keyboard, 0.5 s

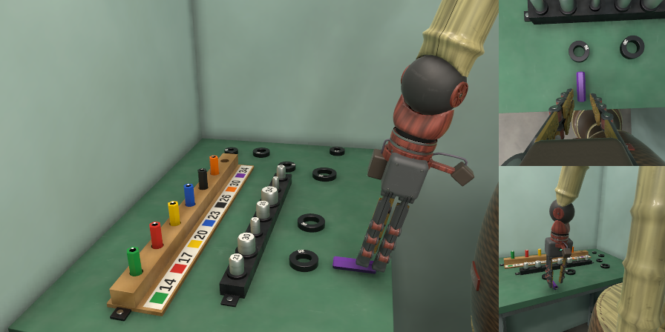R 188 423 621, -20 98 5, 25 0 97, 35. Camera 1268, -1 40 92, 100 3 0

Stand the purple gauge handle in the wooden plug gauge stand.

> a3 f18 w2 x21
